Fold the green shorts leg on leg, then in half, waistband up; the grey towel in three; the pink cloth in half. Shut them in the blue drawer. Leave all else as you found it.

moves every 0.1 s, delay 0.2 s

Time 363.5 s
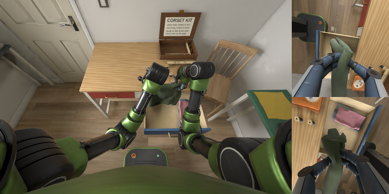C560 R548643349500600503540503408005t500479643i512501645m488502646e553652273 L508643346499600504493496600006t500518643i512496646m488493646e469646277 E500560

R499504492 L499504493
R499508488 L499508488
R500511484499500500500 L499511485499500500500
R500513482 L499514483499501500500
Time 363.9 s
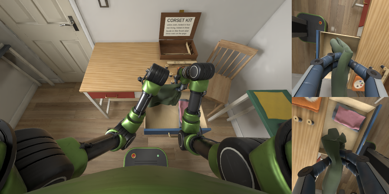C560 R548644347500600503540503408005t500479643i512501645m488502646e553652271 L508644345499600504493496600006t500518643i512496646m488493646e469647276 E500560

R500514482 L500515483498501499500
R499515483499501500500 L500516483
R499515483 L499516484
R499516484499501500500 L499516484499501500500
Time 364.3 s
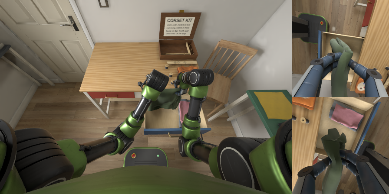C560 R548648343500600502540502408005t500479643i512501645m488502646e553654265 L508648340500600503494497600006t500518643i512496646m488493646e466649272 E500560

R500517484 L499516485499501500500
R500517485499501499500 L499517486
R500517485 L499517487499501500500
R499517486499501500500 L499518488499501500500
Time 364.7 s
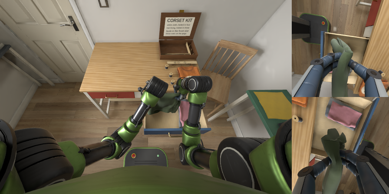C560 R548655337500600501539501408005t500479643i512501645m488502646e553656256 L508655335500600501495499600006t500518643i512496646m488493646e463651267 E500560

R499518486499501500500 L499518489499502499500
R499519487499502500500 L499519489
R500519488499502500500 L499519490499501500500
R500519488499502500500 L499520491499501500500
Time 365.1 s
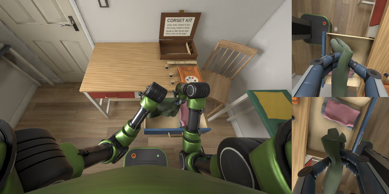C560 R548661333500600500538500407005t500479643i512501645m488502646e553656248 L508661331500600500496500600006t500518643i512496646m488493646e460653262 E500560

R500520489499502500500 L499520492499502500500
R499520489499503500500 L499520492499502500500
R499520490499503500500 L499520492499502500500
R499520490499503500500 L499520492499502500500
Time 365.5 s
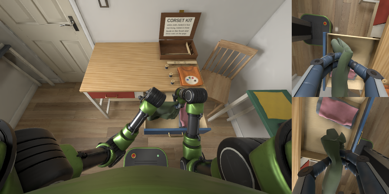C560 R548668329500600498535498406005t500479643i512501645m488502646e552656240 L508668328500600498498502600006t500518643i512496646m488493646e456654259 E500560

R499520490 L499520492
R499520489499502500500 L499520492499502499500
R499519489 L499520491
R499520489499502500500 L499520491499502500500
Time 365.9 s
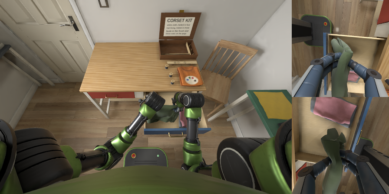C560 R548675326500600497532497405005t500479643i512501645m488502646e552656234 L508675326500600497500503600006t500518643i512496646m488493646e453655255 E500560

R499519489 L499519491499502500500
R499519488 L498520492499502500500
R499519489500501500500 L498519492499502500500
R499516490499501500500 L499516493
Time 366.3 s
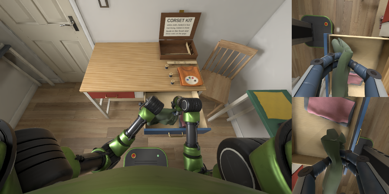C560 R548682323500600496531496405005t500479643i512501645m488502646e553655228 L508682323500600496502504600006t500518643i512496646m488493646e450656252 E500560

R499512492 L499512494
R499507495 L499507496500501499500
hold
hold
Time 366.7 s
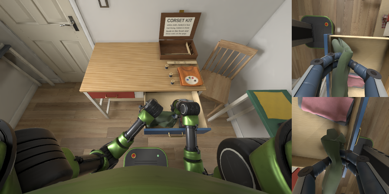C560 R548688320500600495530495405005t500479643i512501645m488502646e553654223 L508688322500600495504505600006t500518643i512496646m488493646e448656250 E500560

hold
hold
hold
hold
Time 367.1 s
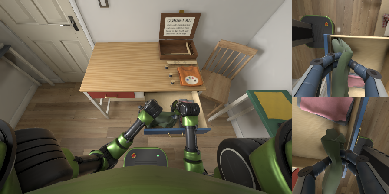C560 R547688319500600495530495405005t500479643i512501645m488502646e553654222 L508688321500600495505505600006t500518643i512496646m488493646e447656249 E500560

R500499498
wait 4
R500502497 L500502498
R500505496 L500505497500501500500
R500510494500501501500 L500511496
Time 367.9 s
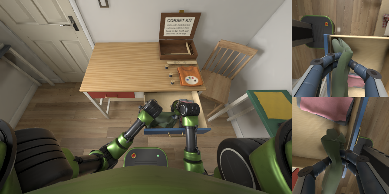C560 R548688319500600495530495405005t500479643i512501645m488502646e553654222 L508688321500600495505505600006t500518643i512496646m488493646e447656249 E500560

R500514494500502501500 L499514495500501501500
R499517496 L499517497
R499518499501502500500 L499518499
R499518502 L499518502
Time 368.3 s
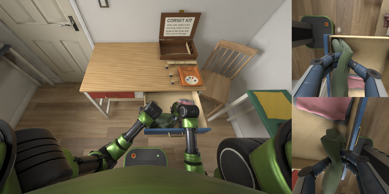C560 R548692318499600494529495404005t500479643i512501645m488502646e552653220 L508692320499600494506506600006t500518643i512496646m488493646e446656248 E500560

R499517505 L499517505
R499516509500501500500 L499516507501499499500
R499514511 L498515509
R499514512 L498514509501498500500
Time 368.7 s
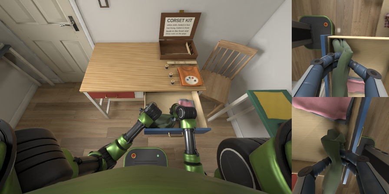C560 R547698319500600495527495404005t500479643i512501645m488502646e553653219 L508699321499600494506506600006t500518643i512496646m488493646e446656248 E500560

R499514512 L498513510
R499514512 L499513510500498500500
R499513512 L499513510500498500500
R499513512 L499514510
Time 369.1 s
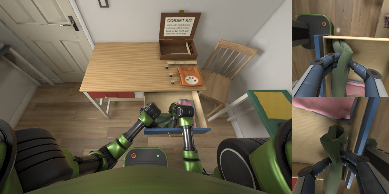C560 R547704323500600494527495404005t500479643i512501645m488502646e553654223 L507704325499600495504505600006t500518643i512496646m488493646e447656249 E500560

R499513513501500500500 L499513510501498500500
R499513513 L499513511
R499513513 L499513511501498500500
R500513513501500500500 L499513511502498500500
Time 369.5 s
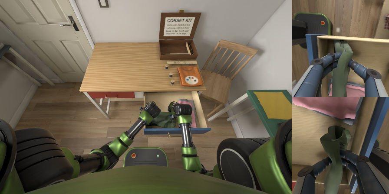C560 R547709328500600495527495404005t500479643i512501645m488502646e553655227 L507709328499600495502505600006t500518643i512496646m488493646e448656251 E500560

R500512514502500500500 L499513511
R500512514 L499512511502498499500
R499512514502500500500 L499512512
R499512514502500500500 L499512512502498500500
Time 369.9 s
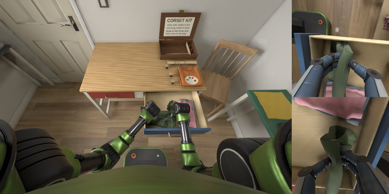C560 R547713333500600496527496404005t500479643i512501645m488502646e553656231 L507713333499600496500504600006t500518643i512496646m488493645e450656252 E500560

R499512514502499500500 L499512512502498500500
R500511514502499500500 L499511511
R500511514502500500500 L499511512502499500500
R500511514502500500500 L499511512503499500500
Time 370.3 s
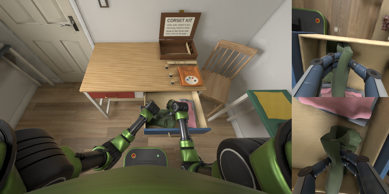C560 R547717337500600497527497404005t500479643i512501645m488502646e553656235 L507717336500600497498503600006t500518643i512496646m488493645e451656255 E500560

R499511515503500500500 L499511513503498500500
R499511515 L499511513
R499511515503500500500 L499511513502499500500
R499510515503500500500 L499511513503499500500
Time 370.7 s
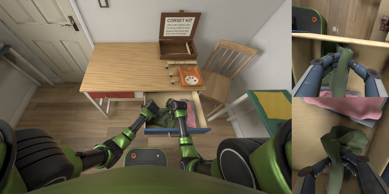C560 R547722343500600500528500404005t500479643i512501645m488502646e553656240 L507722341500600500496500600006t500518643i512496646m488493645e453655257 E500560

R499511514503499500500 L499511513503499500500
R500510514503499500500 L499511513504499500500
R500510515503500500500 L499510514504499500500
R500510515504500501500 L498511513504499500500
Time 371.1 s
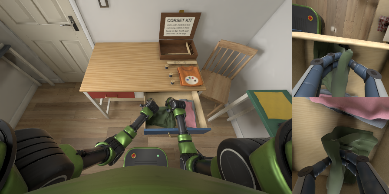C560 R546726348500600503529503404005t500479643i512501645m488502646e553657244 L507726346499600502495498600006t500518643i512496646m488493645e455654260 E500560

R499510515504500501500 L498510514504499500500
R499510515504500500500 L499510514504499500500
R499510515504500500500 L499510514504499500500
R499509516504499500500 L499510514504499500500
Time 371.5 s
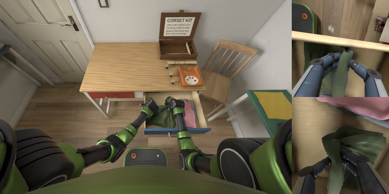C560 R546730354499600506529506404005t500479643i512501645m488502646e553656248 L506730351499600507494493600006t500518643i512496646m488493645e457653263 E500560

R500509516504499500500 L499509515504499500500
R500509516505499500500 L499509515504499500500
R500509516505500500500 L499509515504500500500
R500509516505500500500 L500508516505500500500
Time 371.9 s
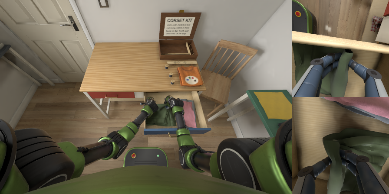C560 R546733359499599510530510405005t500479643i512501645m488502646e553656253 L506733356499599511493489599006t500518643i512496646m488493645e459652267 E500560

R500508516505499501500 L499508516505500501500
R500508516505499500500 L499508516505500501500
R500507516505499500500 L499508516505500500500
R500507517506499500500i500485492 L499508516506500500500
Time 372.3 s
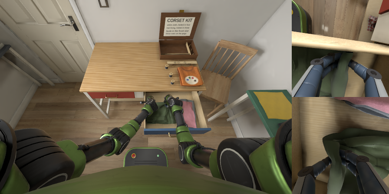C560 R546737365499599516530515406005t500479643i512501645m488502646e553656258 L506737362498599516493484599006t500518643i512497646m488493645e462651271 E500560

R500507516506498500500 L499507515506500500500
R500506513505498500500 L500506513505500500500
R500504510504499500500 L499504510504500500500
L499502506
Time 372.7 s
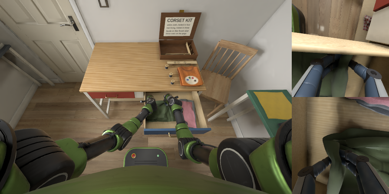C560 R546740371498598522532521408005t500479643i512501645m488501646e553655262 L506739368498598521493478597006t500518643i512497646m488494645e464648276 E500560

hold
R499499500 L499499500
hold
hold
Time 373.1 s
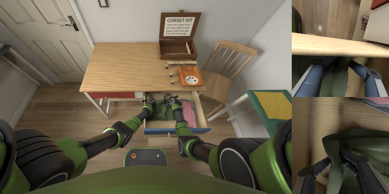C560 R546740373498597524533523408005t500479643i512501645m488501646e553654265 L506741370498597524493476597006t500518643i512497646m488494645e466647278 E500560

hold
Rt500517494i500490494m500487493 L499499500t500484494i500513493m500512494
Rt500502500i500510501m500509500 L499499500501500500500t500500499i500493500m500493500
R500498499501499500500t500484502i500533503m500532502 Lt500519502i500471502m500477502
Rt500477502i500539502m500538501 L500498500502500500500t500525502i500465501m500471501
R499498499501499500500t500474501i500535500m500534499 L500498500t500527502i500469501m500470501
R499498500501499500500t500487501i500519499m500520499 L500497500502500500500t500514500i500480499m500479499
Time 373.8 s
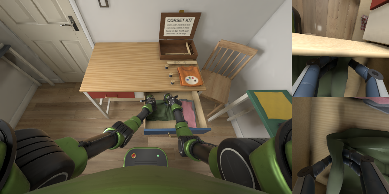C560 R546740373498597524533524409016t500477644i512510646m488510647e553654265 L506740370498597524493476597017t500522643i512489646m488486646e466647278 E500560

R499498500502499500500t500496500m500508499 Lt500504500i500491499m500489499
Ri500502500 L500498500m500496499
R499498499 L500498500501500500500
R500497500501499500500t500501500 L500498500502500500500t500499500
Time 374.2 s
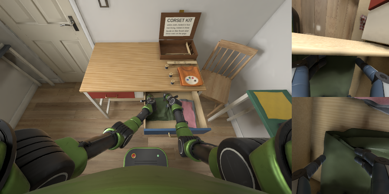C560 R546740374498597526534525409071t500455646i512543647m488543647e553654264 L506740371498596526493474596071t500546645i512458647m488457646e466647278 E500560

R500497500502499500500 L499497500
L499497500502500500500
R499498499
R499498500501500500500
